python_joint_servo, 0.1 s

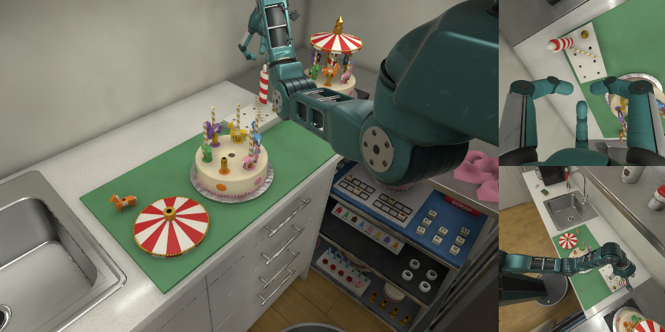R joints 25 65 78 -17 -96 -161, 619 -290 251, 16 -7 -99, -61 78 -15, 29, tips 0 -23 136, 20 11 137, -20 11 136. Torso joints 666. Base. Camera -10 409 654, 52 -54 -66, -71 -70 2
arm.servo_j([0.443, 1.138, 1.358, -0.288, -1.674, -2.811])
arm.gripper.move(0.029)
arm.move_thumb(0.000, -0.023, 0.136)
arm.move_index(0.020, 0.011, 0.137)
arm.move_middle(-0.020, 0.011, 0.136)
torso.move(0.666)
base.move(0.000, 0.000, 0.000)

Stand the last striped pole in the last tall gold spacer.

arm.servo_j([0.451, 1.114, 1.262, -0.334, -1.618, -2.728])
arm.move_thumb(0.000, -0.023, 0.137)
arm.move_index(0.020, 0.012, 0.136)
arm.move_middle(-0.020, 0.012, 0.136)
